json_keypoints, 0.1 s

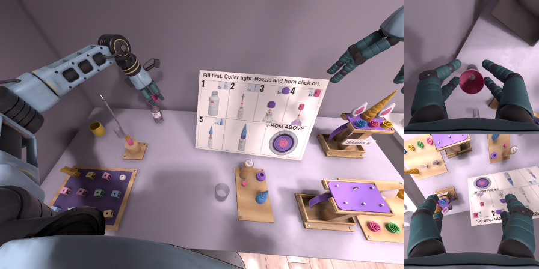R 527 -234 363, 0 0 -100, 0 100 0, 112, tips 19 -66 131, 19 66 131, -19 66 131, -19 -66 131. L 574 359 140, 24 -24 -94, -73 -69 0, 34, tips 19 25 131, 19 -25 131, -19 -30 132, -19 31 132. Base. Head 17 52. Camera 126 23 558, 59 18 -79, 29 -96 0
{"right": {"points": [526.9, -233.4, 483.2, 526.7, -299.4, 363.3, 526.7, -167.7, 363.1], "thumb": [18.6, -65.9, 131.2], "index": [18.6, 65.7, 131.2], "middle": [-18.6, 65.7, 131.2], "ring": [-18.6, -65.7, 131.2]}, "left": {"points": [545.9, 388.5, 252.5, 554.7, 340.5, 139.6, 594.2, 377.9, 139.8], "thumb": [18.6, 25.4, 130.9], "index": [18.6, -25.2, 131.1], "middle": [-18.6, -29.9, 131.8], "ring": [-18.6, 30.5, 131.6]}, "base": [0.0, 0.0, 0.000], "head": [0.295, 0.905]}

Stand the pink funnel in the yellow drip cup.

{"right": {"points": [526.9, -233.4, 483.1, 526.7, -299.3, 363.2, 526.8, -167.6, 363.1]}, "left": {"points": [546.1, 388.6, 252.4, 559.0, 344.6, 139.5, 590.2, 374.1, 139.7], "thumb": [18.6, 21.0, 129.3], "index": [18.6, -17.5, 128.4], "middle": [-18.6, -15.9, 127.9], "ring": [-18.6, 17.4, 128.5]}, "base": [0.0, -0.1, 0.000]}
